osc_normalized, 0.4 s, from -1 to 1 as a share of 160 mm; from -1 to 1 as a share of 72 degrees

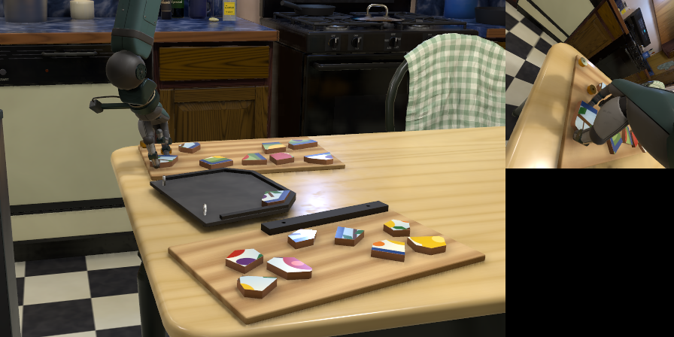R 226 318 772, 19 -4 -98, 23 97 0, 36, tips 14 12 124, 15 81 125, 6 45 63. Base. Camera 409 -1138 1198, 1 96 -29, 100 0 2

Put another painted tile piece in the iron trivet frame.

[0.019, -0.022, 0.170, 0.005, 0.028, -0.052, 0.56, 0.000, 0.000, 0.000, 0.000, 0.000, 0.000, 0.000, 0.000, 0.000, 0.000, 0.000, 0.000]
